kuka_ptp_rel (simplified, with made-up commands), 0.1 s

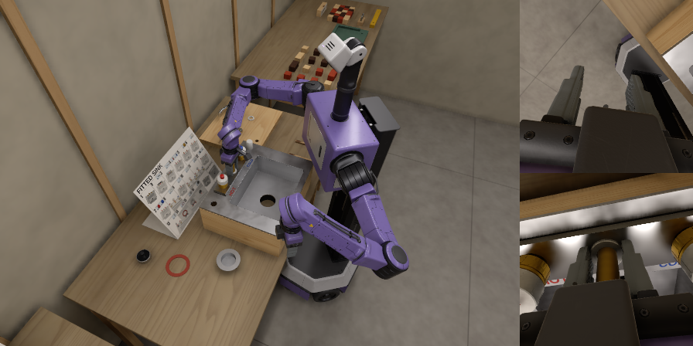R joints 85 34 94 105 49 113 -112, 462 -77 201, 0 0 -100, -57 -82 0, 36. L joints 154 101 53 128 -13 -157 101, 339 399 327, 0 0 -100, 0 -100 0, 51. Torso joints 763. Base. Camera 540 917 1323, -13 -64 -76, -98 20 0

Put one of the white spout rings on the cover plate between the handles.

R: PTP_REL {A1 0.05, A2 0.08, A3 0.08, A4 0.11, A5 0.01, A6 0.00, A7 0.02}
R: GRIP(51.9)
L: PTP_REL {A1 -0.04, A2 0.02, A3 0.07, A4 0.02, A5 0.07, A6 -0.06, A7 0.06}
